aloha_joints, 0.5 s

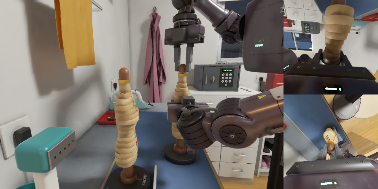R joints 131 15 -113 101 -72 35 135, 479 -29 323, 0 0 -100, -62 78 0, 25. L joints 71 37 -106 83 4 62 60, 470 -38 202, -35 -94 0, 94 -35 0, 55. Torso joints 835. Base. Camera 731 435 350, -23 -95 -21, -97 24 -2
[1.233, 0.652, -1.853, 1.455, 0.070, 1.090, 1.055, 0.50, 2.279, 0.268, -1.968, 1.760, -1.250, 0.604, 2.354, 0.23, 0.835, 0.000, 0.000, 0.000]

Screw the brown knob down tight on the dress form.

[1.233, 0.651, -1.854, 1.453, 0.069, 1.092, 1.054, 0.41, 2.265, 0.271, -1.959, 1.757, -1.260, 0.597, 2.839, 0.32, 0.836, 0.000, 0.000, 0.000]
